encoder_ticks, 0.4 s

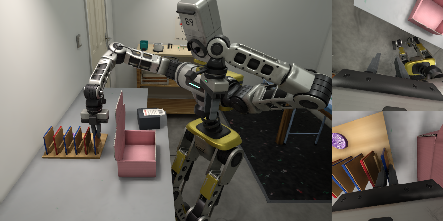R joints 111 35 -125 89 -71 69 -9, 496 -198 87, 0 0 -100, -81 58 0, 8. L joints 155 62 -115 117 -48 107 -149, 290 260 341, 0 0 -100, -42 -91 0, 40. Torso joints 419. Base. Camera 843 738 698, -55 -70 -45, -80 60 4
3310,2443,630,3059,1237,2832,1944,8,3814,2748,744,3383,1499,3264,348,40,419,0,0,2048

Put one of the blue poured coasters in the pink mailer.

3337,2448,645,3059,1255,2868,1938,0,3814,2749,744,3383,1499,3264,349,40,419,0,0,2048
